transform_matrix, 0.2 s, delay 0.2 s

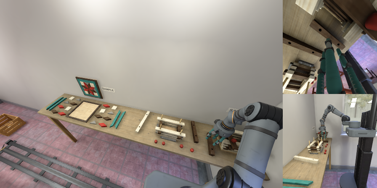R 519 -265 93, -1 1 -100, -23 -97 -1, 52. Base. Camera 22 191 869, 74 21 -64, 27 -96 0
matrix: 0.974 -0.228 -0.007 0.519 -0.228 -0.974 0.009 -0.265 -0.009 -0.007 -1.000 0.093; gripper: 0.052
base: 0.000 0.000 0.000

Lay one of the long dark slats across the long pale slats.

matrix: 0.994 -0.106 0.000 0.522 -0.106 -0.994 0.001 -0.293 -0.001 -0.001 -1.000 0.070; gripper: 0.058
